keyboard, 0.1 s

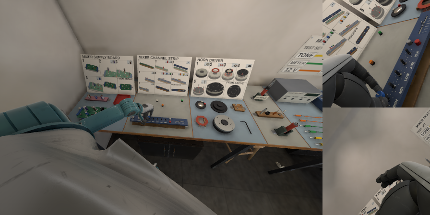R 478 191 82, -82 -10 57, 57 -2 82, 96, tips 15 -12 123, 21 106 124, 4 106 125. L -79 569 401, 1 100 3, -55 3 -84, 2, tips 15 -35 124, 16 -60 125, 7 -45 63. Base. Head 35 50. Camera 640, 0 77 64, 100 0 0

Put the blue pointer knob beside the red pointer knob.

L> f3 s1 x2
